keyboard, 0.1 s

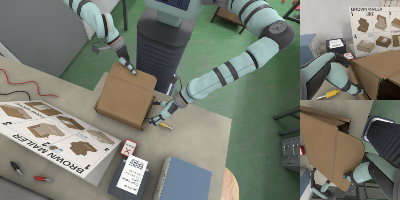R -11 532 367, 63 20 -75, 13 93 35, 0, tips 13 33 104, 15 43 104, 5 42 105. L 69 610 232, -62 74 25, 33 -4 94, 66, tips 12 0 105, 18 -78 105, 4 -79 105. Base. Camera 1552, 9 90 42, 100 -10 0

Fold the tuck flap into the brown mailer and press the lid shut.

R> a1 r1 k2 L> a2 f5 w1 x1
